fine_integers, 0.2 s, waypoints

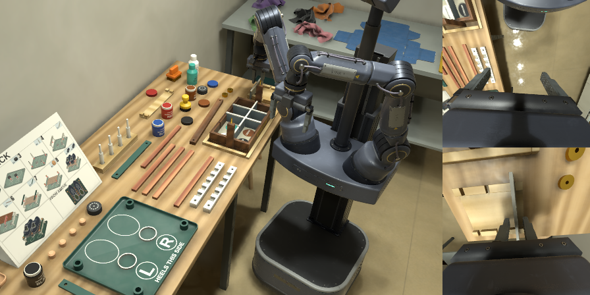R -170 -504 56, 0 0 -100, 20 -98 -1, 28. L 370 -73 321, 0 0 -100, 0 100 0, 110. Base. Camera 1496 425 1175, -65 -43 -63, -59 81 5
-16997,-50429,5556,-31201,-3179,52,2799,36988,-7276,32121,-1,-31400,-32,11000,0,0,0

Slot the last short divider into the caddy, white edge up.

-17034,-50396,4891,-31191,-3178,56,0,36978,-7243,32127,2,-31406,-12,11000,-2,0,1
